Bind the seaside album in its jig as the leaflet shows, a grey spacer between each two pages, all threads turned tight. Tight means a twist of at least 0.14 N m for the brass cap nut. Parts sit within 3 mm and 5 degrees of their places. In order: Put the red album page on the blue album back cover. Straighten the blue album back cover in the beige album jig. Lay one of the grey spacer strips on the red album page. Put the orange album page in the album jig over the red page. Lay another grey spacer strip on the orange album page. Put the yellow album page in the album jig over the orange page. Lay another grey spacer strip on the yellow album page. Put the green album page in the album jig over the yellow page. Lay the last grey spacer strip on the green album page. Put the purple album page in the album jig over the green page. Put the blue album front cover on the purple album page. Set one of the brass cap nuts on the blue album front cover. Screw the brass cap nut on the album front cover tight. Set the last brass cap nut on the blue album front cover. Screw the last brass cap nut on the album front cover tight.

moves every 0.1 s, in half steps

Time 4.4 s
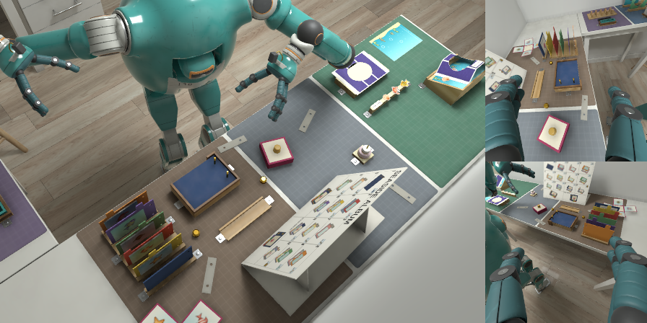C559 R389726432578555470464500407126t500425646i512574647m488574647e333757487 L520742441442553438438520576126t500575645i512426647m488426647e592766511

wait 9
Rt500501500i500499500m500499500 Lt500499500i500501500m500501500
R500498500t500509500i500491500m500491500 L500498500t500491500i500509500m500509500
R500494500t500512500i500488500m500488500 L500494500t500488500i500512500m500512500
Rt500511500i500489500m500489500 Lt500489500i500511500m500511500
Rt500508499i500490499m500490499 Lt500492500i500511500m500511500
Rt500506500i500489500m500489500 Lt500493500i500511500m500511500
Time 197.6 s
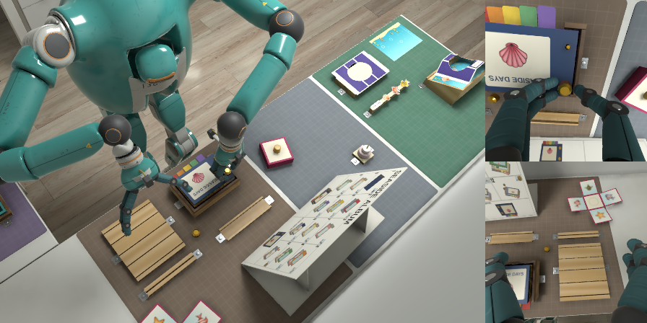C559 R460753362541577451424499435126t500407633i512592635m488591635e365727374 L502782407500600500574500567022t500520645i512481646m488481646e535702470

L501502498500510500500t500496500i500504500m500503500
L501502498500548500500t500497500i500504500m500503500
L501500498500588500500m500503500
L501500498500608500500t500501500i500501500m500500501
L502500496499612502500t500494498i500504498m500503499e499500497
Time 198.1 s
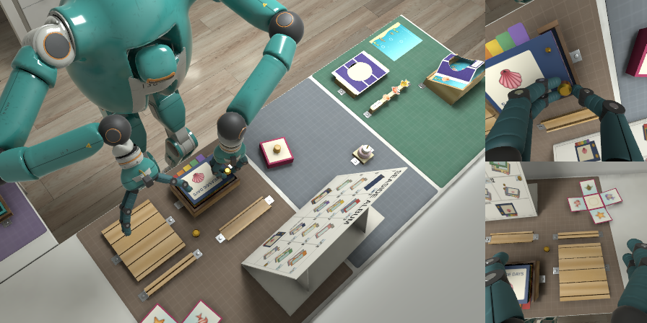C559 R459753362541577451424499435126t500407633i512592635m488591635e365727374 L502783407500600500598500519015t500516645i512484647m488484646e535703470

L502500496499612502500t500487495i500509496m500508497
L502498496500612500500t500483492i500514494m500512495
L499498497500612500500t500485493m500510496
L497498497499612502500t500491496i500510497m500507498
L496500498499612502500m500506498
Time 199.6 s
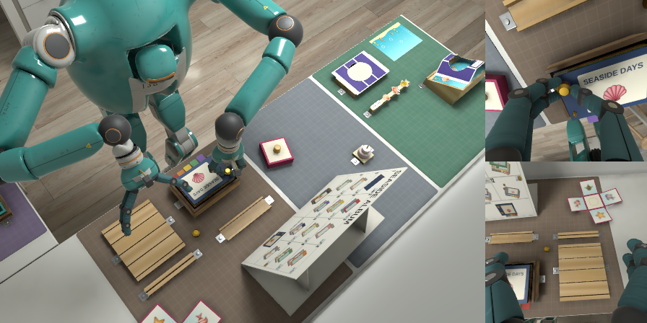C559 R459753362541577451424499435126t500407633i512592635m488591635e365727374 L501783406500600500402500478011t500514645i512485646m488486646e535706470

L499500502499612502500t500492497i500508497m500505498
L502500501499612502500t500491497m500506498
L502500501500614500500t500490496i500509497m500507498
L502498501500614500500m500506498
L502500501499612502500t500490496i500507498m500505498
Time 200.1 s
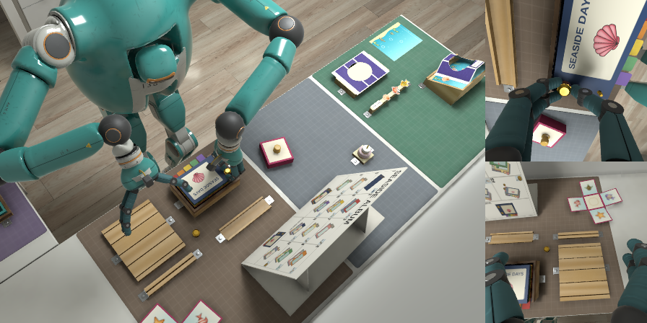C559 R459753362541577451424499435126t500407633i512592635m488591635e365727374 L501783407500600500432500573011t500514645i512486646m488486646e536707471

L502500501499612502500t500491496
L503500499500612500500m500504498e498494499
L501500498500612500500t500494497i500505498m500502499
L501498498500606500500t500495498i500504498m500501499
L501500498500568500500t500493497i500505498m500502499
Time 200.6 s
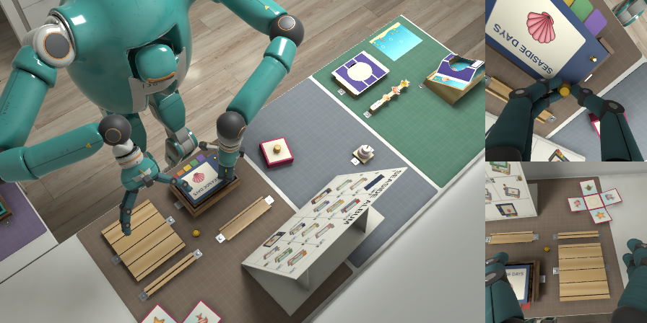C559 R459753362541577451424499435126t500407633i512592635m488591635e365727374 L502783407500600500527500596012t500515645i512486646m488486645e536707471

Lt500490496i500507497m500505498
L500500500
Lt500488495i500509497m500506498
Lt500490497i500507498m500505499
L500498500500502500500t500497499i500502500m500502500
Lt500501500i500499500m500499500
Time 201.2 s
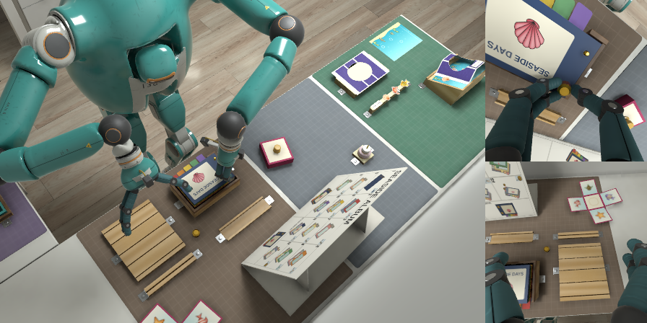C559 R460753362541577451424499435126t500407633i512592635m488591635e365727374 L502783407500600500538500593012t500515645i512485646m488486646e536707471

L500498500500502500500t500503500i500498500m500498500
L500498500500494500500t500503499i500497499m500496499
L498498499500456500500t500503500i500496500
L497500501500414500500i500497500
L497500501500392500500t500503500m500498500
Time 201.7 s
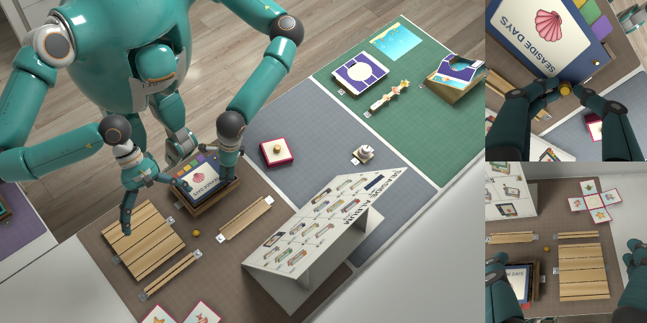C559 R459753362541577451424499435126t500407633i512592635m488591635e365727374 L501782407500600500497500600020t500519645i512481646m488482645e536707471

L498500499500386500500i500498500m500498501
L498500499500386500500t500502500
L496502498500388500500m500498501
L496502498500388500500e496492494
L499500497503386499500m500499501
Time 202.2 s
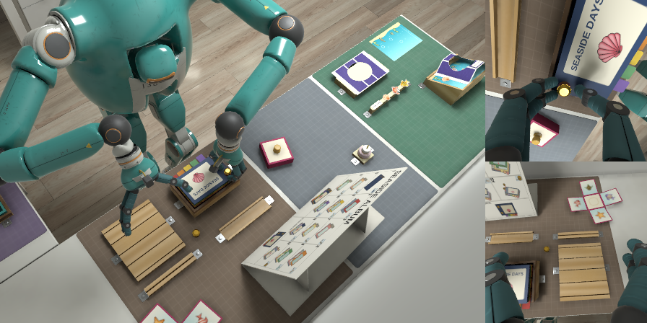C559 R460753362541577451424499435126t500407633i512592635m488591635e365727374 L501782407500600500412500547024t500521645i512480646m488480646e536706471

L501498498503386499500
L501498498500388500500t500501500
L501500498498388499500
L501500498501386498500i500499501
L502500496501386498500
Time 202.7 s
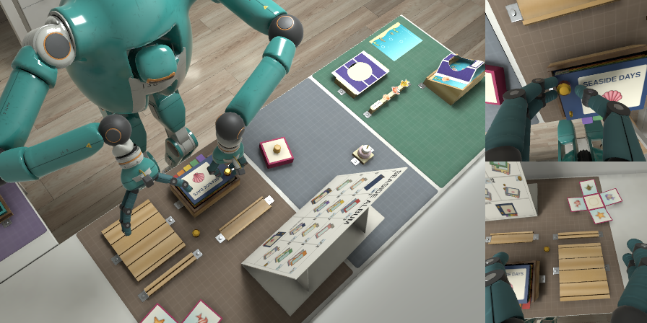C559 R460753362541577451424499435126t500407633i512592635m488591635e365727374 L501782406500600500415500447026t500522645i512479647m488479647e535705470

L502500496501386498500
L503500499500388500500
L503500499500388500500
L503500499501386498500
L502500501501386498500
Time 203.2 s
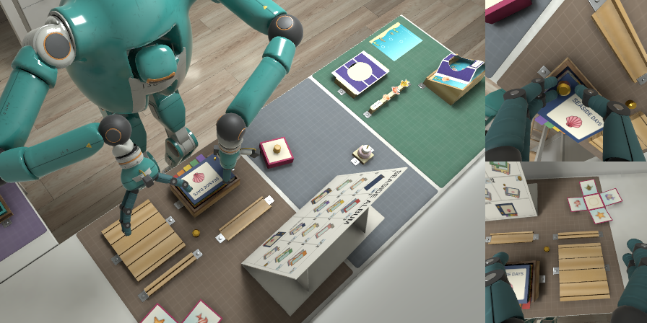C559 R460753362541577451424499435126t500407633i512592635m488591635e365727374 L502782406500600500503500400026t500522645i512479647m488479647e535705470

L502500501500388500500e500490500
L502500501500388500500
L502500501501386498500
L503500503501386498500
L501500503500388500500
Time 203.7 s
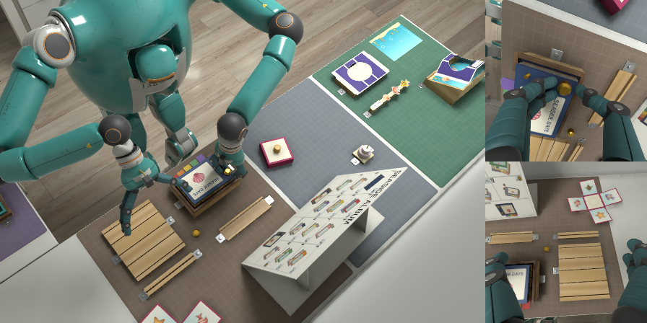C559 R459753362541577451424499435126t500407633i512592635m488591635e365727374 L502782406500600500588500453026t500522645i512479647m488479647e535703470

L501500503500388500500
L501500503501386498500
L499498502501386498500
L499500502500388500500
L499502502500396500500
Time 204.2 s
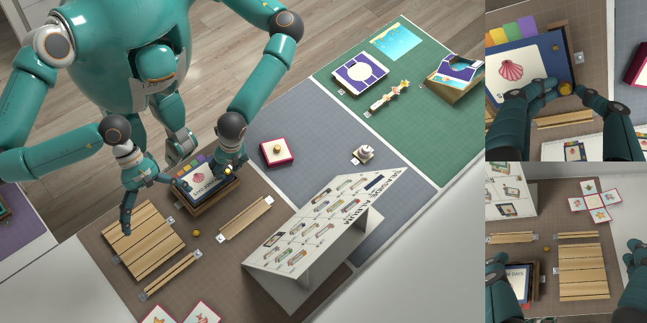C559 R459753362541577451424499435126t500407633i512592635m488591635e365727374 L502782407500600500586500552026t500522645i512479647m488479647e535702470

L499500502500432500500
hold
hold
hold
Lt500496501i500506500m500505500
L502502501500502500500
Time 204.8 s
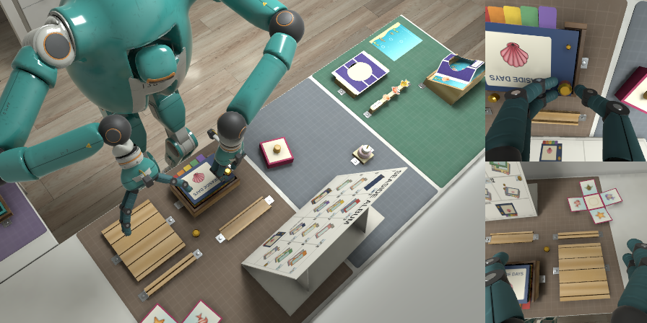C559 R460753362541577451424499435126t500407633i512592635m488591635e365727374 L502782407500600500574500568022t500520646i512481647m488481647e535702470

L503502499500504500500t500495500i500506500m500506500
L503502499500510500500i500503499m500502499
L501500498500548500500t500492497i500506498m500506498e497496497
L501500498500588500500t500490496i500509497m500508497
L501500498500608500500t500492497i500508497m500506498
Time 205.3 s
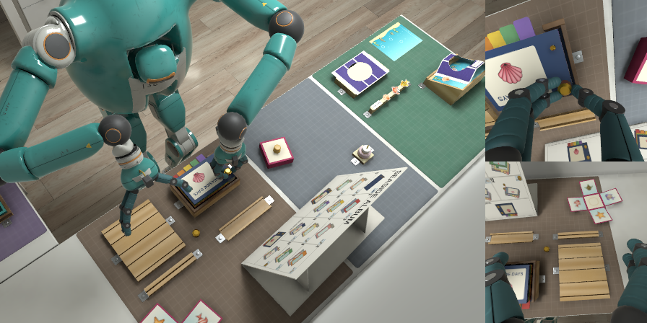C559 R459753362541577451424499435126t500407633i512592635m488591635e365727374 L502783407500600500596500529012t500515645i512485647m488487646e535702470

L502500496499612502500i500509497
L502500496499612502500t500493497i500508497
L500498496500612500500
L500498496500612500500t500493497i500509497m500505498
L499498497498612499500t500492497m500506498
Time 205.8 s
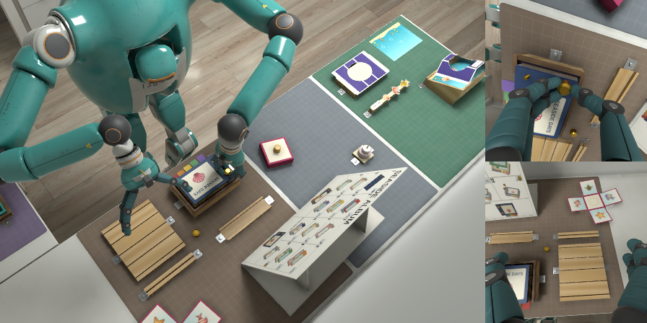C559 R459753362541577451424499435126t500407633i512592635m488591635e365727374 L502783406500600501574500433011t500514644i512485647m488487646e535704470

L499498497497614501500t500491496i500510496
L499498497499614502500
L499498497500612500500
L499498497498612499500m500507497
L499498497499612502500t500492497i500510496e500496500
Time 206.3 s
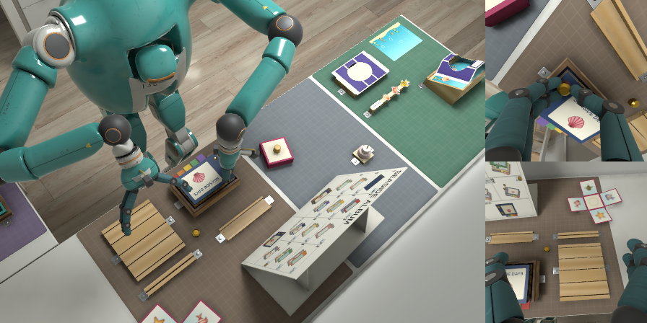C559 R459753362541577451424499435126t500407633i512592635m488591635e365727374 L501783406500600500479500402011t500514644i512485646m488487646e535706470

L498498499499612502500
L498498499497612501500
L498498499497612501500t500491496i500510496
L500498500500614500500
L500498500500614500500
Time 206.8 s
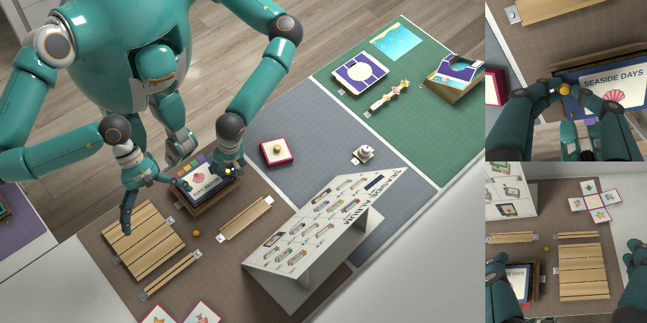C559 R460753362541577451424499435126t500407633i512592635m488591635e365727374 L501783406500600500405500469011t500514644i512486646m488487645e535706470

L500498500499612502500t500490496m500507497
L500498500499612502500i500510496m500508497
L500498500499612502500
L500498500499612502500
L500498500499614502500e501494503
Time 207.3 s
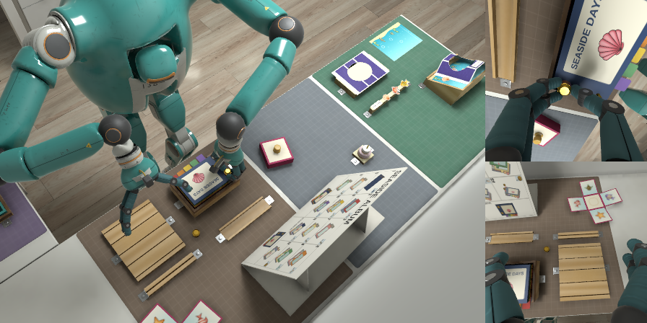C559 R460753362541577451424499435126t500407633i512592635m488591635e365727374 L501783407500600500424500566010t500514645i512486646m488488645e536707471

L502500501497614501500
L501498498497612501500
L503498499500612500500
L503498499500612500500t500490496i500509497m500506498
L503500499500606500500
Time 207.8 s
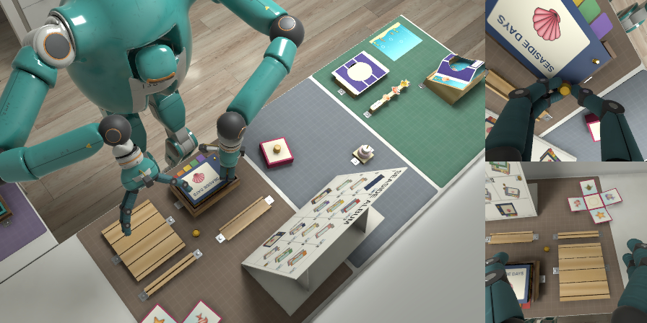C559 R459753362541577451424499435126t500407633i512592635m488591635e365727374 L502783407500600500518500598010t500515645i512486646m488488645e536707471

L501500498500568500500t500494498i500506498m500503499
L500500500
hold
hold
L500498500500502500500t500495498i500504499m500502499
Lt500498500i500502500m500501500
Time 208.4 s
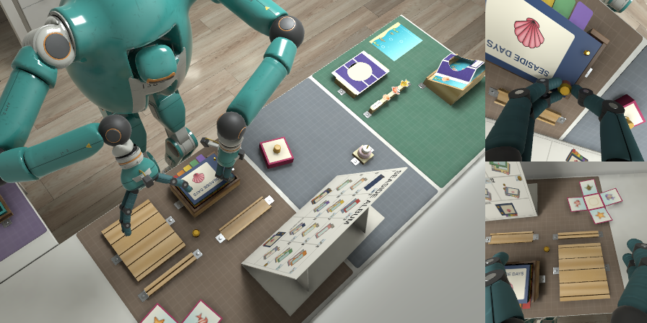C559 R460753362541577451424499435126t500407633i512592635m488591635e365727374 L502783407500600500538500593011t500515645i512485646m488487646e536707471

L500498500500502500500t500501500i500499500m500499500
L500498500500494500500t500502500i500498500m500498500
L500498500500456500500t500503500i500497500m500497500
L497498501500414500500t500504500i500496500m500496500
L497500501500392500500
